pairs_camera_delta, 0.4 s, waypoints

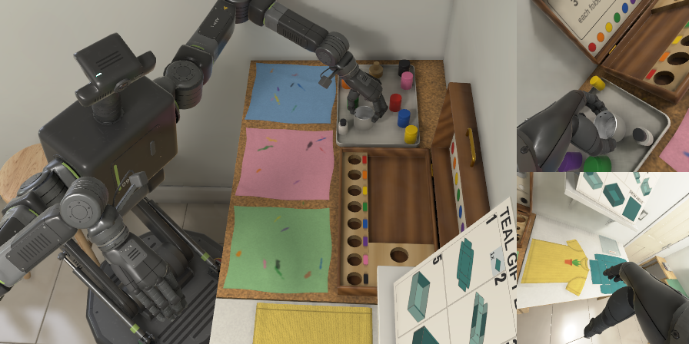R -184 212 1240, 8 64 77, 77 45 -45, 96, tips 15 -12 123, 21 106 124, 4 106 125, -13 107 122, -28 104 102. L 301 -164 1913, 9 64 77, -90 -28 33, 49, tips 15 -11 125, 23 -75 126, 6 -75 125, -9 -40 61, -21 -39 55. Base. Camera 1433, -8 -64 -77

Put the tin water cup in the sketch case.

R: rotation rx=+0.1 ry=+0.0 rz=+0.0 | L: position x=-1 y=-5 z=-6 grip=-15 thumb thumb_x=+0 thumb_y=-16 thumb_z=-1 index index_x=-1 index_y=+9 index_z=-1 middle middle_x=+0 middle_y=+7 middle_z=-2 ring ring_x=+0 ring_y=-1 ring_z=-4 little little_x=-1 little_y=-1 little_z=-3 | base forward=+0 left=+0 turn_left=+0.0
